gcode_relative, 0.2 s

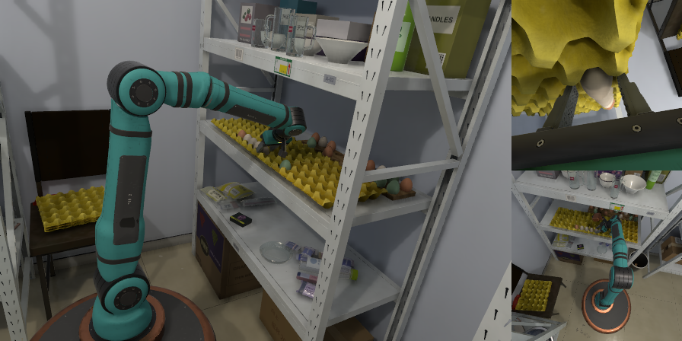R 433 -515 952, 68 19 -71, -27 96 0, 53. Base. Camera -827 -140 1410, 89 -24 -39, -22 -97 10

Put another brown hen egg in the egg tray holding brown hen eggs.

G91 G1 X-0.2 Y-2.5 Z17.2
